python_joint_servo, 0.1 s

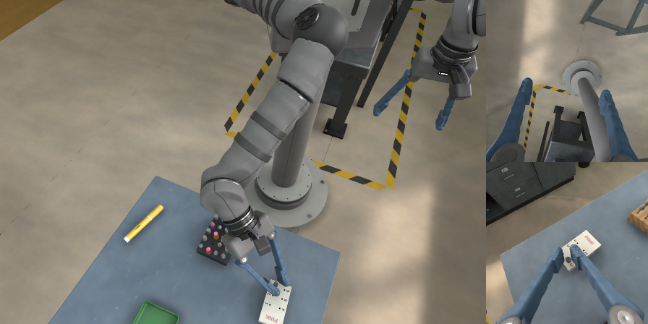R joints 103 -22 134 83 101 74 44, 727 -210 60, 57 42 -71, 60 -80 0, 13. L joints 106 38 -89 119 -111 114 -158, 416 120 230, 0 0 -100, -37 -93 0, 124. Camera 860 -294 734, -56 4 -83, 7 100 0
right.servo_j([1.796, -0.387, 2.337, 1.450, 1.769, 1.298, 0.767])
right.gripper.move(0.013)
left.servo_j([1.851, 0.668, -1.556, 2.073, -1.945, 1.993, -2.765])
left.gripper.move(0.124)

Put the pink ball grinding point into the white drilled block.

right.servo_j([1.813, -0.392, 2.332, 1.459, 1.754, 1.307, 0.775])
